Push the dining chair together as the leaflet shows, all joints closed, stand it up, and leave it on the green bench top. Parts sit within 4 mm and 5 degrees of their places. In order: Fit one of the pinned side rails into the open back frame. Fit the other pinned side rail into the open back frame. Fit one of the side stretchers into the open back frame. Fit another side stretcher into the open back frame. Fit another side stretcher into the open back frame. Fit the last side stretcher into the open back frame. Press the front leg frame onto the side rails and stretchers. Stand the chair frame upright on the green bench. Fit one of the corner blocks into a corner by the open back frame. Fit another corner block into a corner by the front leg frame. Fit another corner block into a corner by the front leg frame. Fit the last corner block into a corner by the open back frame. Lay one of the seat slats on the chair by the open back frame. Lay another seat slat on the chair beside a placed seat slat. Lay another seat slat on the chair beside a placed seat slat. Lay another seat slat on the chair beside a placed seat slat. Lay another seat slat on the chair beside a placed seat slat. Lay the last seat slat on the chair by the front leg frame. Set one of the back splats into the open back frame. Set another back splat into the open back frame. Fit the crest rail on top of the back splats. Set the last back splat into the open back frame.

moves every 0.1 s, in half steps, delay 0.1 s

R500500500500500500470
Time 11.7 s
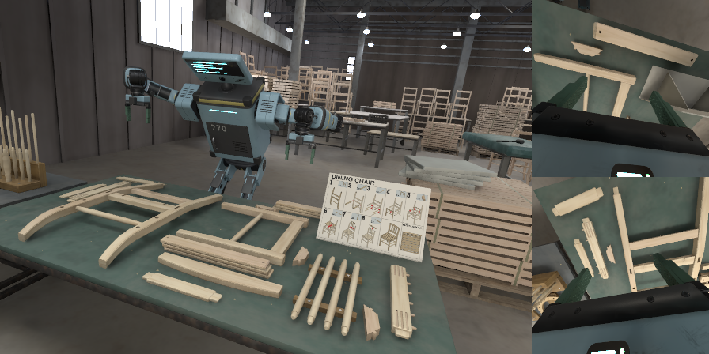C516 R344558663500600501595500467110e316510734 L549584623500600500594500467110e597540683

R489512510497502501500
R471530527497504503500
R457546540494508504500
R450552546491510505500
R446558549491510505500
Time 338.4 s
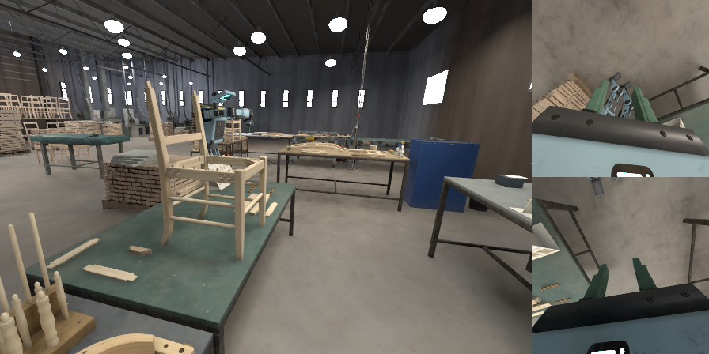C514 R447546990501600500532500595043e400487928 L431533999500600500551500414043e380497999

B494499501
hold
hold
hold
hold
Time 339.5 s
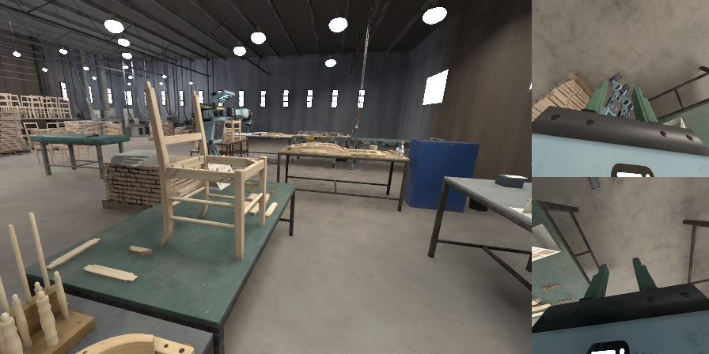C514 R445546990501600500532500595043e399488928 L430533999500600500551500414043e379497999

B499497500
B497492500
B494487500
B492483499
B491478499
B490475499
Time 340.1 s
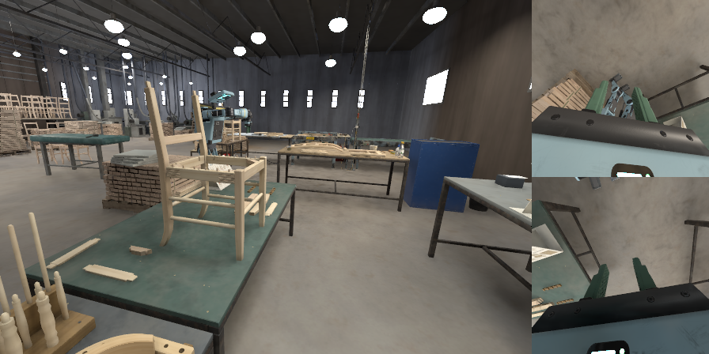C514 R441546985501600500532500595043e394487922 L426533999500600500551500414043e374497999

B488471499
B487468499
B485466499
B484464499
B484463499
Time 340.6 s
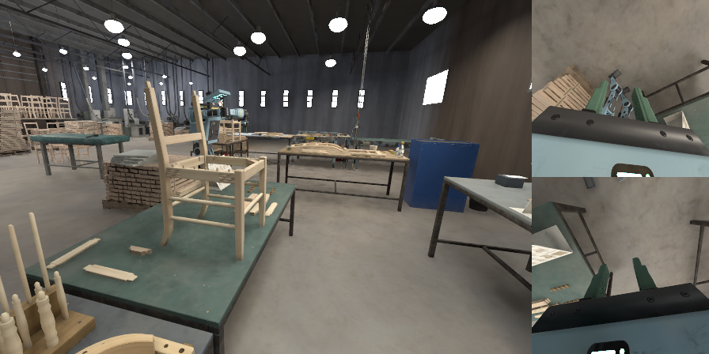C514 R431546970501600500532500595043e382487907 L415533999500600500550500414043e363497999

B485462499
B485463499
B484463499
B485464499
B486466499
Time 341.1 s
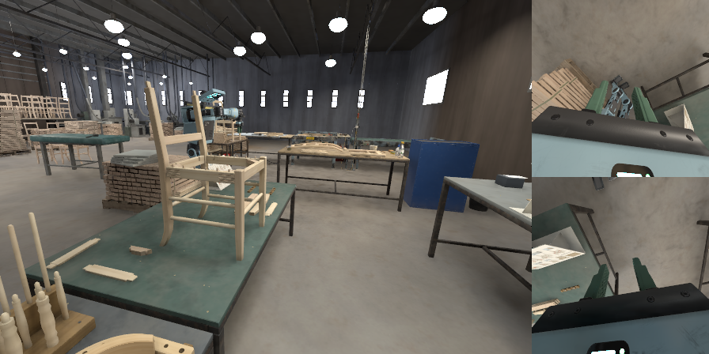C514 R417546952500600500533500595043e369488889 L403534999500600500550500413043e351497999

B487470499
B488473499
B489476499
B491479499
B493483500
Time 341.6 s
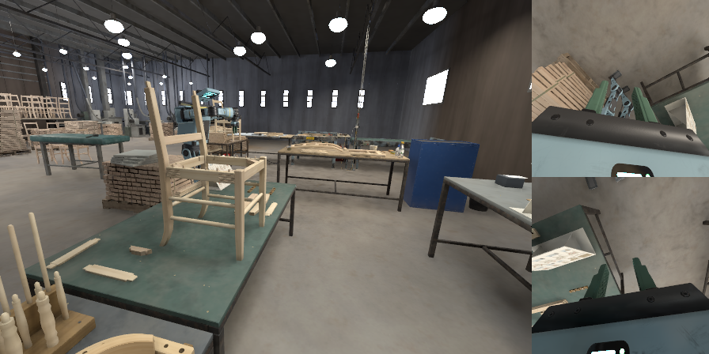C514 R407546938501600500533500594043e359488876 L393533999500600500550500413043e342497999

B495488500
B497493500
hold
hold
hold
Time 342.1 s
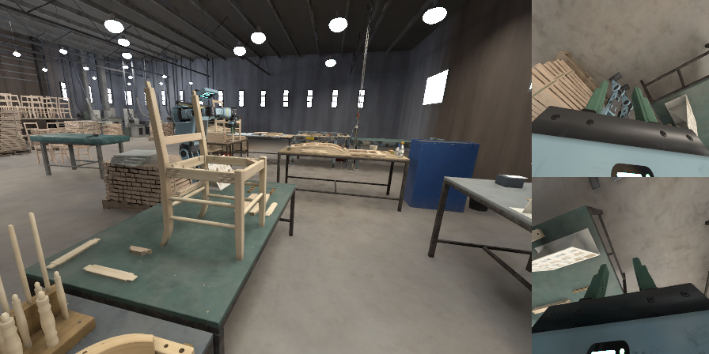C514 R404546934501600500533500594043e357488873 L390533999500600500550500413043e340497999

hold
hold
hold
B500496500
B500490500
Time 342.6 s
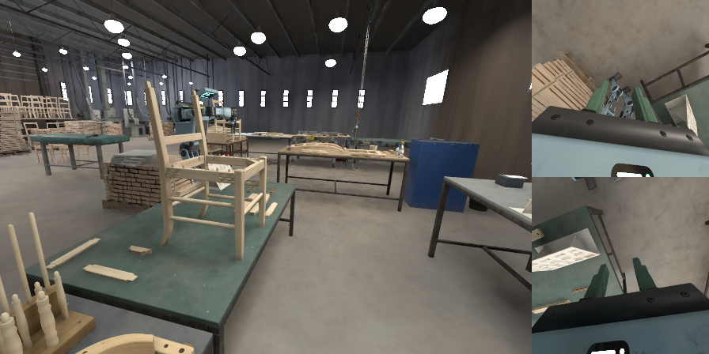C514 R404546934501600500533500594043e357487873 L390533999500600500550500413043e339497999

B500483500
B500477500
B500472500
B500468500
B499466500
